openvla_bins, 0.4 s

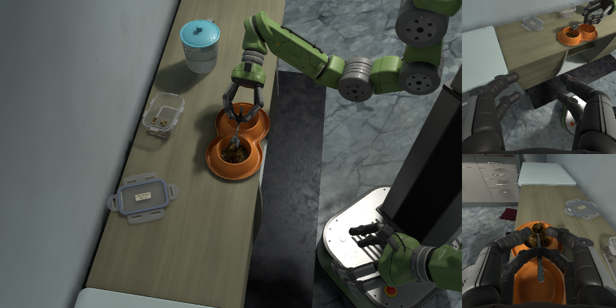R 22 -98 1315, -22 97 -8, -97 -22 7, 22, tips 18 -19 146, 18 19 147, -18 6 143, -18 -7 142. L 234 196 957, -60 6 80, 56 -68 47, 64, tips 18 40 147, 18 -40 147, -18 -40 146, -18 40 146. Camera 1128, 0 -57 -82

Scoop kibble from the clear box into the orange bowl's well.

125 131 115 185 133 122 44 128 128 128 128 128 128 128 128 128 128 128 128 128 128 128 128 128 128 131 128 128 128 128 128 128 128 128 128 128 128 128
